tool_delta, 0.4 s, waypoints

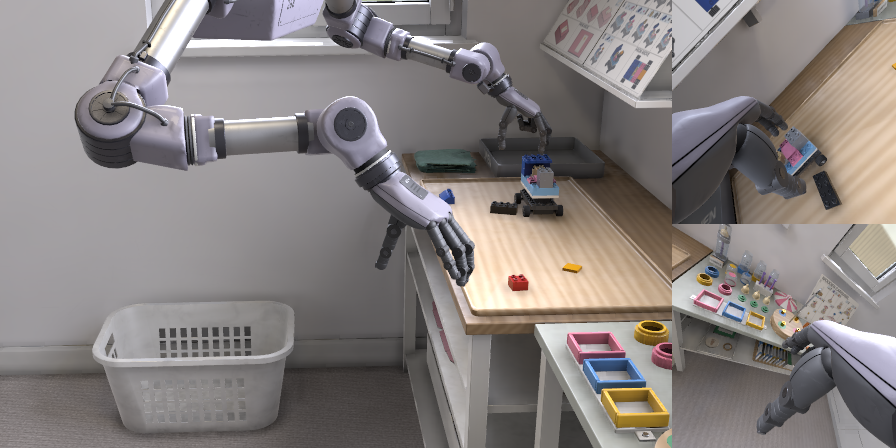R 115 477 1154, 0 100 0, 95 0 -31, 96, tips 15 -12 123, 26 105 124, 5 106 125, -16 106 122, -40 102 103. L 437 550 2078, 0 100 0, -98 0 22, 76, tips 15 -2 124, 25 -92 125, 5 -92 125, -11 -40 66, -27 -37 60. Base. Camera 732, 0 34 94, 100 1 0

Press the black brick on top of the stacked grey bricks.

R500500500t500500500 L489534587500501507501t500500500i500500500m500501500r500500500l500500500 B500500500
